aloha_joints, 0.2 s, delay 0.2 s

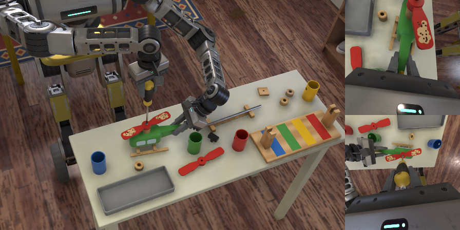R joints 112 -12 -94 60 -68 93 59, 425 127 294, 1 0 -100, 22 -97 0, 33. L joints 31 46 -28 86 -89 90 -78, 438 229 64, -8 -64 -77, -99 12 0, 21. Torso joints 402. Base. Camera 1232 -174 1308, -55 27 -79, 36 93 7
[0.537, 0.795, -0.488, 1.509, -1.546, 1.565, -1.360, 0.19, 1.950, -0.213, -1.647, 1.048, -1.179, 1.621, 1.032, 0.30, 0.402, 0.000, 0.000, 0.000]

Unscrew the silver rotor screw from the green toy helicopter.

[0.537, 0.795, -0.488, 1.509, -1.546, 1.565, -1.359, 0.00, 1.984, -0.217, -1.710, 1.046, -1.113, 1.586, 1.745, 0.21, 0.402, 0.000, 0.000, 0.000]
